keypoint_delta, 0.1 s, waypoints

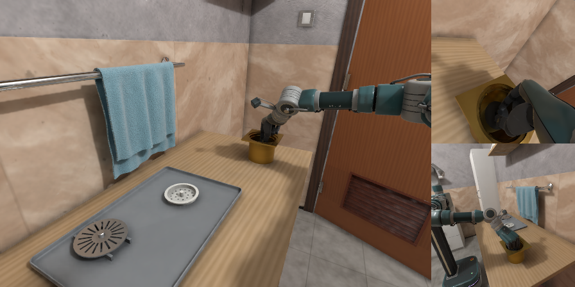R 191 347 817, -14 99 3, -3 -3 100, 2, tips 16 35 124, 16 59 125, 7 45 63, -10 43 56, -22 42 51. Base. Camera 418, 1 40 92, 100 -2 0

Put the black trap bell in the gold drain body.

R500499500499500504500500495t500501499i500499500m500500500r500499500l501500500 B500500500
